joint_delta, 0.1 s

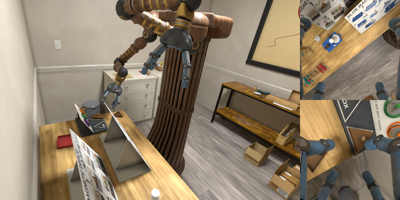R joints 70 50 -124 134 16 -91 137, 490 -156 131, 42 -2 -91, 36 -91 19, 90, tips 0 -55 179, 55 0 179, 0 55 179, -54 0 179. L joints -25 108 73 124 -102 -96 -12, 490 505 582, 21 -1 -98, 0 -100 1, 195, tips 0 110 179, 110 0 179, 0 -110 179, -110 0 179. Torso joints 512. Base. Camera 930 1010 772, -54 -73 -43, -83 55 10

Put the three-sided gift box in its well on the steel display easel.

R505458540488616432513499t500500500i500500500m500500500r501500500 B500500500
